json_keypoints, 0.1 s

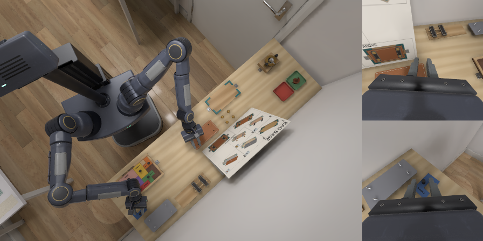R 652 -83 66, 69 -32 -65, -43 -91 0, 32. L 457 380 114, 75 -2 -67, -3 -100 0, 21. Base. Camera 391 305 1256, -9 5 -100, 45 90 1
{"right": {"points": [568.6, -44.1, 143.3, 662.7, -59.3, 65.9, 640.4, -106.7, 65.9]}, "left": {"points": [367.9, 383.1, 193.6, 456.7, 359.7, 113.6, 457.9, 400.5, 113.5]}, "base": [0.0, 0.0, 0.000]}

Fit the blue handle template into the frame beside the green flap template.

{"right": {"points": [568.4, -45.4, 143.5, 662.6, -60.6, 66.1, 640.3, -108.1, 66.1]}, "left": {"points": [367.7, 381.4, 193.5, 456.5, 358.0, 113.6, 457.7, 398.8, 113.4]}}
